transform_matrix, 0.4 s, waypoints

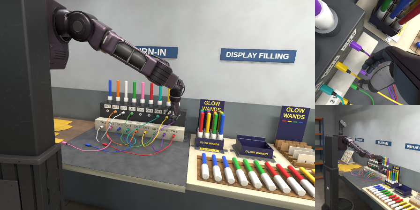R 410 -499 147, 32 60 -74, -15 -73 -66, 21, tips 12 22 105, 20 56 105, 5 56 105, -8 34 54, -18 33 48. Base. Camera -578 -445 421, 98 1 -20, 2 -100 5
matrix: 0.937 -0.148 0.315 0.410 -0.318 -0.734 0.600 -0.499 0.143 -0.662 -0.735 0.147; gripper: 0.021; thumb: 0.012 0.022 0.105; index: 0.020 0.056 0.105; middle: 0.005 0.056 0.105; ring: -0.008 0.034 0.054; little: -0.018 0.033 0.048
base: 0.000 0.000 0.000

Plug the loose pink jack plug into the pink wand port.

matrix: 0.938 -0.148 0.313 0.402 -0.317 -0.733 0.603 -0.501 0.140 -0.664 -0.734 0.152; gripper: 0.020; thumb: 0.012 0.023 0.104; ring: -0.008 0.034 0.055; little: -0.018 0.033 0.049
